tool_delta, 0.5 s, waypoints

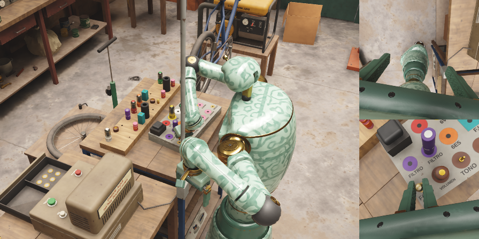R -6 1288 1446, -31 84 45, 83 0 56, 14. L 42 1056 882, 0 100 1, -72 0 69, 110. Base. Camera 1390, 0 64 77, 100 0 0

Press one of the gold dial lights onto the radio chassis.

R488500521500500500486 L500500500 B500500500
